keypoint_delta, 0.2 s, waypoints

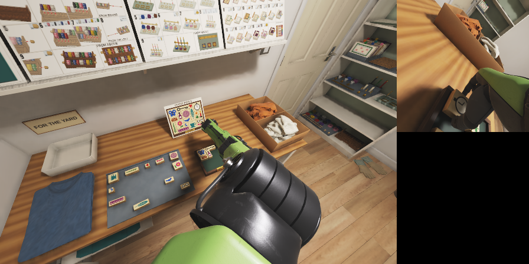R 164 768 571, 9 98 -17, 92 -2 40, 31, tips 15 14 125, 15 77 126, 7 44 72, -10 40 63. Base. Head -52 49. Camera 828, 0 75 66, 100 0 0

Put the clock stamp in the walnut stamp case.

R502508499502500504494501501t500503500i500498500m500500500r500500501 B500500500 E501500
